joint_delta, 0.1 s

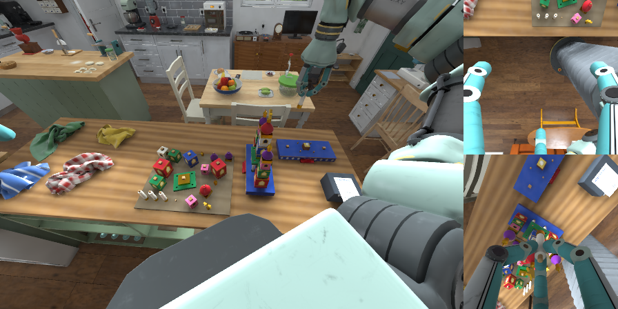R joints 136 66 -121 87 -119 129 -1, 441 -483 408, -1 0 -100, -89 45 1, 9, tips 0 -13 146, 10 6 146, -11 6 146. L joints 136 49 -94 104 -109 145 -86, 371 259 532, 0 0 -100, 0 -100 0, 142, tips 0 82 147, 71 -41 147, -71 -41 147. Torso joints 499. Base. Head -26 49. Camera 95 -35 670, 58 -28 -76, -44 -90 0

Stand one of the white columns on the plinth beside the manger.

R445547501498491430500491t500515492i482489487m519489488 B500500500 E501500
